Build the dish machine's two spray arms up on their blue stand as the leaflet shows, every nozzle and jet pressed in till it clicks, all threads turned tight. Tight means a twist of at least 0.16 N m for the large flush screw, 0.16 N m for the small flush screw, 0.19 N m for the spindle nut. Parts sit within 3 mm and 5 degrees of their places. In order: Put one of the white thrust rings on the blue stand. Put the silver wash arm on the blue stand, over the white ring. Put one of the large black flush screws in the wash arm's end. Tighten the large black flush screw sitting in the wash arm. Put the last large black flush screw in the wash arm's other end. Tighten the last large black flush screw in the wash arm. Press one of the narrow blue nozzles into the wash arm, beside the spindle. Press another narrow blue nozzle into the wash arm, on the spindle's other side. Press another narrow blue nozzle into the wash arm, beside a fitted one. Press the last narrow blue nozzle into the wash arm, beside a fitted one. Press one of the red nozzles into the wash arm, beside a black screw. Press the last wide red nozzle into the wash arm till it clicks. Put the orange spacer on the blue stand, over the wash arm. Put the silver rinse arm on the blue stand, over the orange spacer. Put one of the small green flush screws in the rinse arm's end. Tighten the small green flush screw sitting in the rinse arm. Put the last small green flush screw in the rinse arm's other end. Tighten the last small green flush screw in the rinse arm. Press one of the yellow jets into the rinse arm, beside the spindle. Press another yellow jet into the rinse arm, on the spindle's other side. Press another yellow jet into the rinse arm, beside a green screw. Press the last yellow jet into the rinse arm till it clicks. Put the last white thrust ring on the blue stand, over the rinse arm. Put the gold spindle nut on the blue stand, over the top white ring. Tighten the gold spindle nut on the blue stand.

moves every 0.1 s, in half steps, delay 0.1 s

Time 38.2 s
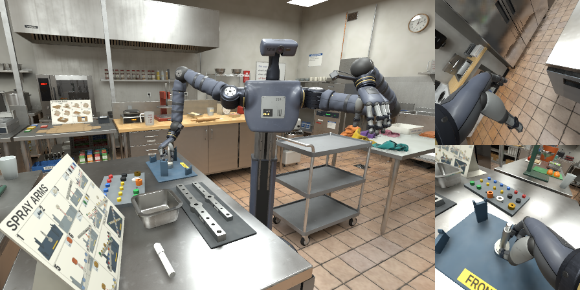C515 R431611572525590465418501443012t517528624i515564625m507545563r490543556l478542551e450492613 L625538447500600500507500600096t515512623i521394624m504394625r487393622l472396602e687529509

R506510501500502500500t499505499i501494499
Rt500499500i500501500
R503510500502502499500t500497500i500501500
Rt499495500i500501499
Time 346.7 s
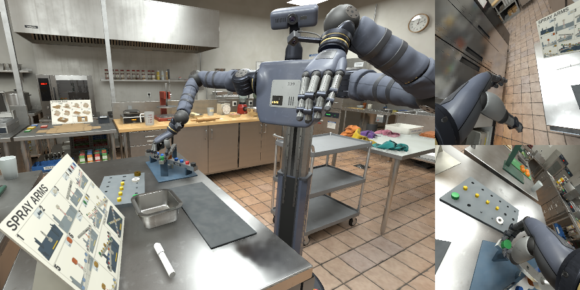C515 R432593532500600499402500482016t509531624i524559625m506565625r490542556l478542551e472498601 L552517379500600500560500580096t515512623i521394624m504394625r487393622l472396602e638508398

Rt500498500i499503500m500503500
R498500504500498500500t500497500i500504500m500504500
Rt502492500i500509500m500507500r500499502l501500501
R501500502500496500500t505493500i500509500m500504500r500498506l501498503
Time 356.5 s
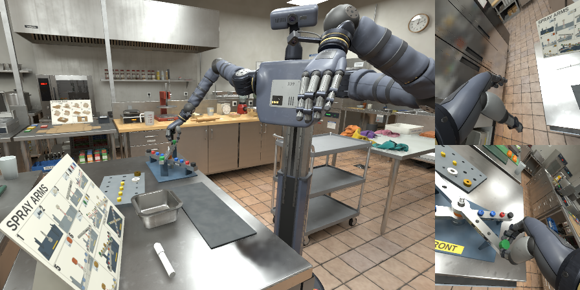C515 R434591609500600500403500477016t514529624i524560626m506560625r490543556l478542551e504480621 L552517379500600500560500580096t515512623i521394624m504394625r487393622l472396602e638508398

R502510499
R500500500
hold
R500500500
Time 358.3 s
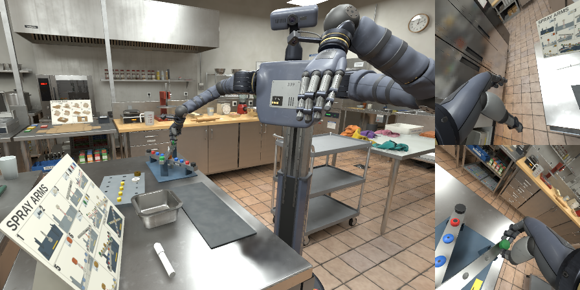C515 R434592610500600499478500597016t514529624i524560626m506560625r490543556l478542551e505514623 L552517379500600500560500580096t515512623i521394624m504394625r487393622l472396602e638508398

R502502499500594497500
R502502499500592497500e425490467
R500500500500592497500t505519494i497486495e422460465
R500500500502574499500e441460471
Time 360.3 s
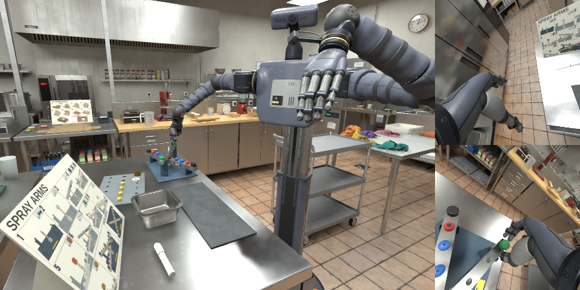C515 R434592610501600500441501580031t515523624i524570625m507569625r490541564l478540556e507500625 L552517379500600500560500580096t515512623i521394624m504394625r487393622l472396602e638508398

R502500499498404501500r500500502
R500500500498402501500l500500502
R501498502498402501500
R498498501498402501500
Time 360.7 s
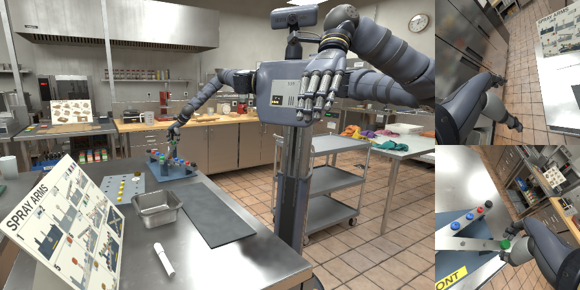C515 R434592609501600501402501519031t515524624i524570625m507569625r490540566l478540559e512489626 L552517379500600500560500580096t515512623i521394624m504394625r487393622l472396602e638508398

R496500501497402502500l501499501
R497500500497404502500
R500500500498404501500
R500500500499404498500e440512476
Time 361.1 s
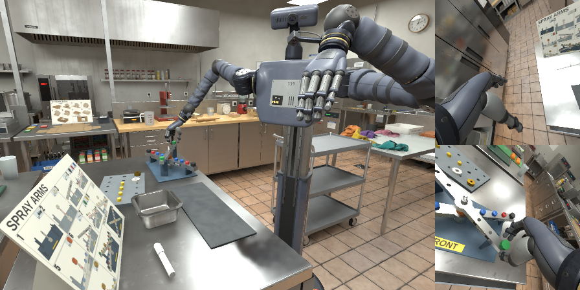C515 R434592609500600501410500456031t515524624i524570625m507569625r490541566l479539560e499480618 L552517379500600500560500580096t515512623i521394624m504394625r487393622l472396602e638508398

R501500502499402498500
R501500502497402500500
R500500500497404500500
R499500498500404500500
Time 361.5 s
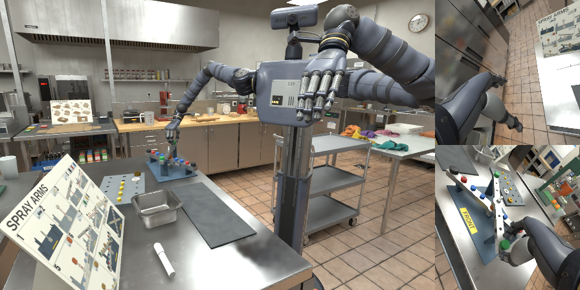C515 R434591609500600500473500404031t515524624i524570625m507569625r490541566l479539560e487487613 L552517379500600500560500580096t515512623i521394624m504394625r487393622l472396602e638508398

R500500497500404500500
R500500497499404498500
R499500498499402498500
R499500498500410500500
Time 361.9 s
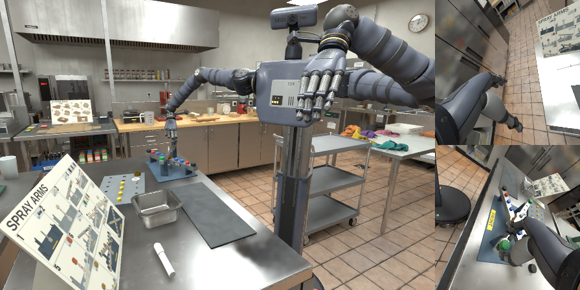C515 R434591609500600500536500407031t515524624i524570625m507569625r490541566l479539560e476496605 L552517379500600500560500580096t515512623i521394624m504394625r487393622l472396602e638508398

R499500498500444500500
hold
hold
Rt500504500i500495500m500497500
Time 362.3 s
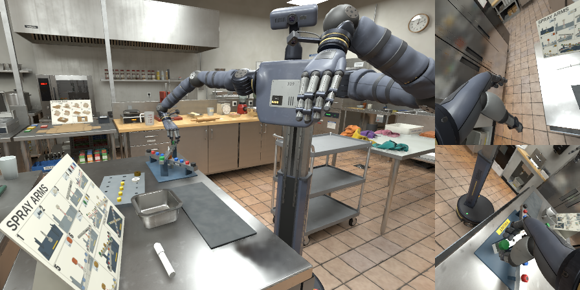C515 R434591609500600500566500425031t515524624i524570625m507569625r490541566l479539560e473498603 L552517379500600500560500580096t515512623i521394624m504394625r487393622l472396602e638508398

R502500499500504500500t500505500m500496500
R500500500i500494500m500496500
R500500500500506500500t501500500i500496500m500496500
R502500499500508500500t501504499i500498499m500499500
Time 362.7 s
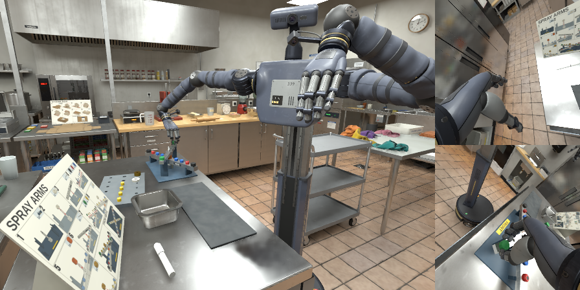C515 R434591609500600500564500423023t515527625i524564626m507565625r490541566l479539560e473498603 L552517379500600500560500580096t515512623i521394624m504394625r487393622l472396602e638508398

R502500499500516500500t501513496i499495498m499496498r500500498l500501498
R500498500500550500500t502522494i499492497m499493497r500500497l500500497
R500498500500586500500t503524492i498490497m499491496l501500497e538474534
R502498499500602500500t504524492i498489496r500500497l501500497
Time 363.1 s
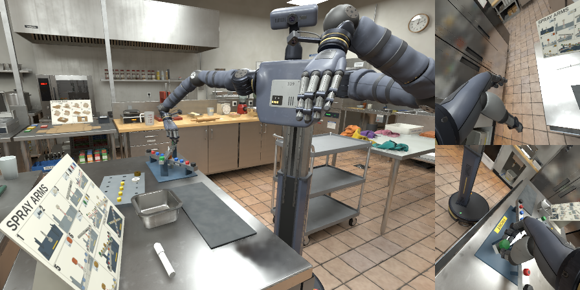C515 R434592609500600500541500409017t514531624i524563625m506563624r490541564l479539557e477495607 L552517379500600500560500580096t515512623i521394624m504394625r487393622l472396602e638508398

R503498498500606500500i498487496m500490497r500500497
R500498497500606500500t504521493m500492497l500500498
R499498498501606502500t505520493i498489496r500500497l500500498
R499498498501606502500t505518494i498490497m500494497l500500498
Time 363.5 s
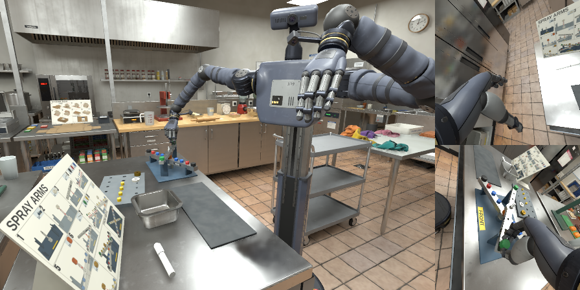C515 R434592609501600500463500407016t513531624i524562625m506562624r491540561l479539555e490484614 L552517379500600500560500580096t515512623i521394624m504394625r487393622l472396602e638508398

R499498498501606502500t504516495i499492498m500495498r499500497l500501498
R500498500501606502500t504514496m500496499r499501498l500501498
R500498500500604500500t504513496i499492498
R502498499500602500500t504512497i498493498m500497499r500501499l500501499
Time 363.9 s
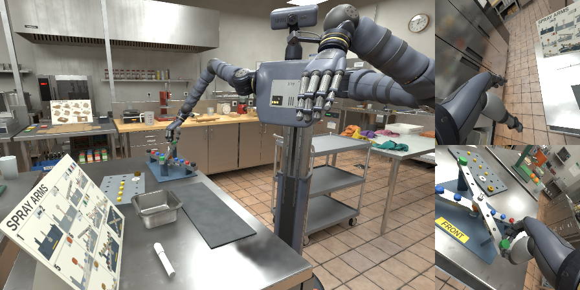C515 R434592609501600500404500471017t514530624i524562625m506562624r490541557l479540552e503480621 L552517379500600500560500580096t515512623i521394624m504394625r487393622l472396602e638508398

R502500499500602500500t503510498i498494498r500501499l500501499e582570540
R502500499500602500500t503509498
R500500500503604500500m500498499r500501499e514576512
R498500501502606499500r500501499
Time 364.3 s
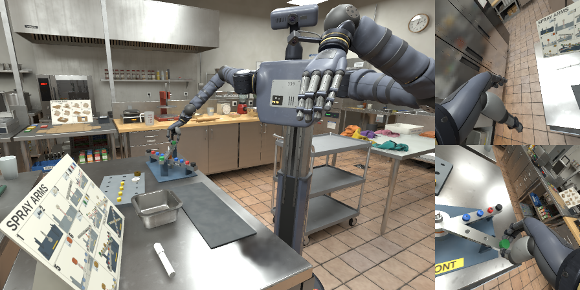C515 R434592609500600499407501537018t515530624i524563625m506562624r490542557l478541551e515496627 L552517379500600500560500580096t515512623i521394624m504394625r487393622l472396602e638508398

R497500500502606499500t502508498
R497500500502606499500r500501499
R498500501502604499500t502509497
R498500501502604499500t502510497e428540470
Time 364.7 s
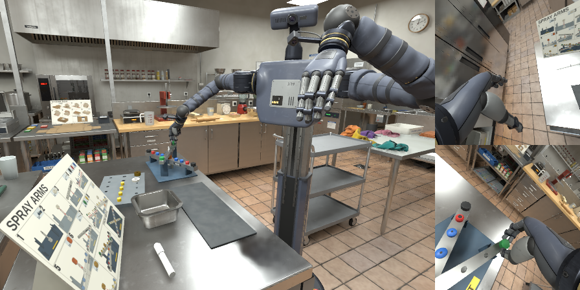C515 R434592609500600499471501596018t515530624i524563625m506562624r490543556l478541551e502505623 L552517379500600500560500580096t515512623i521394624m504394625r487393622l472396602e638508398

R498500501503606498500
R498498501502606499500t503513497i499492498m500497499
R501498502502600499500t503514497m500496499e436506464
R500498500500566497500t503515496i499491498
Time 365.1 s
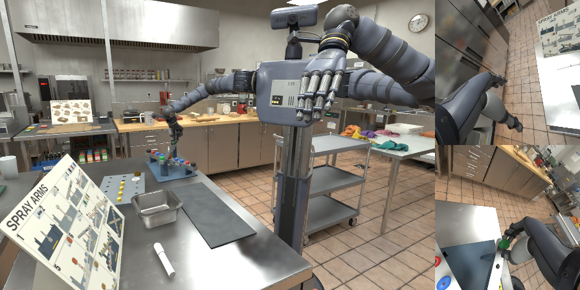C515 R434592609500600500539500592018t515530624i524562625m506562624r490543556l478541551e489510616 L552517379500600500560500580096t515512623i521394624m504394625r487393622l472396602e638508398

Rt503514496
R501498502500504500500t503511497i498493498
Rt503509498i498494498m500497499
Rt502507498i499496498m500498499
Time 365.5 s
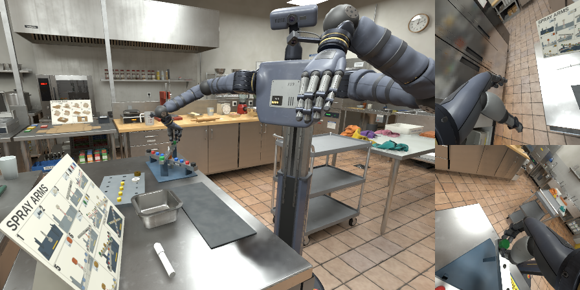C515 R435592609501600500557500582018t515530624i524562626m506562624r490543556l478541551e487510614 L552517379500600500560500580096t515512623i521394624m504394625r487393622l472396602e638508398

R500500500500498500500t501503500i500498500m500499500
Rt499500500i501500500m500501500
R501500502500494500500t500499500i500502500m500502500
R500500500500486500500t500497500i500503500m500504500
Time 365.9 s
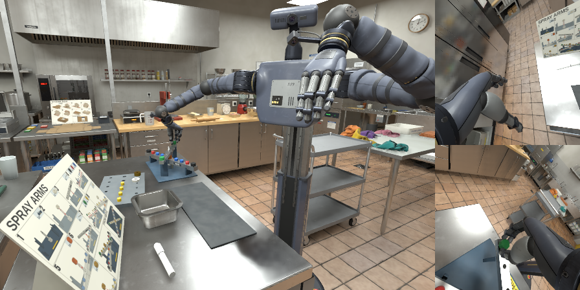C515 R434592609501600500556500583020t515528625i525563626m506563625r490543556l478541551e487510614 L552517379500600500560500580096t515512623i521394624m504394625r487393622l472396602e638508398

R500500500500458500500t500496499i500505500m500505500
R498500501498424501500t500496499i500505500r500499502l501498502
R501500502498406501500t500498500m500503501r500498506l501498505
R503498500500404500500r500499504l500499504e558476530
